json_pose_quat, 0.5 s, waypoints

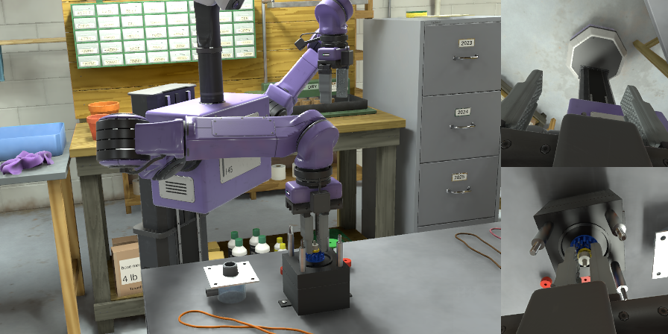R 480 -311 114, 1 0 -100, -72 -69 -1, 16. L 324 153 322, 0 0 -100, 0 -100 0, 94. Base. Camera 920 -1253 550, -50 82 -26, 86 51 -4
{"right": {"position": [0.480, -0.311, 0.114], "rotation": [0.002, -0.920, 0.392, -0.002], "gripper": 0.016}, "left": {"position": [0.324, 0.153, 0.322], "rotation": [0.000, 1.000, 0.000, 0.000], "gripper": 0.094}, "base": [0.000, 0.000, 0.000]}

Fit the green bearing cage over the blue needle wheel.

{"right": {"position": [0.479, -0.311, 0.114], "rotation": [0.002, -0.921, 0.389, -0.002], "gripper": 0.029}, "left": {"position": [0.325, 0.153, 0.322]}}
